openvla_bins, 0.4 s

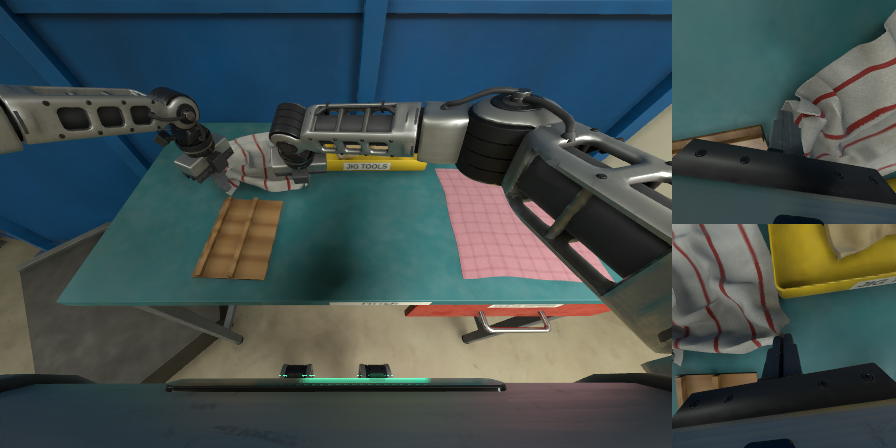R -80 -117 567, -4 17 98, 100 -8 5, 2. L -291 -99 586, 2 53 85, 45 -76 47, 0. Base. Head 0 55. Camera 1300, 0 -57 -82

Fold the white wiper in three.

128 128 128 128 128 128 0 129 130 133 129 126 121 0 128 128 128 128 128
